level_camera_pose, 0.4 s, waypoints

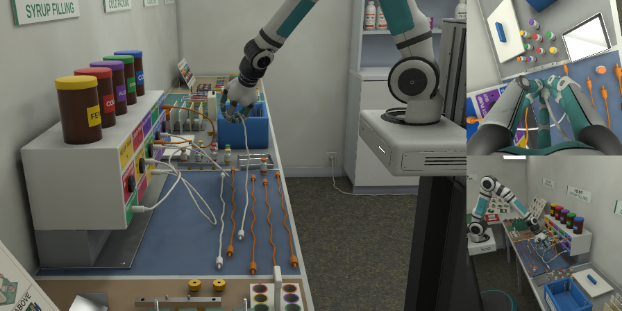R -12 376 1461, -32 84 43, 17 50 -85, 8, tips 0 -10 145, 10 -3 146, 8 9 146, -8 11 146, -11 -4 147. Base. Camera 1375, -1 33 94, 100 2 0
R497594615468584543517550415008t500500500i500500500m500500500r500500500l500500500 B500500500

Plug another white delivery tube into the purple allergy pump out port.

R485589628427564526518554418022t501523483i469512473m477472472r521472473l534512471
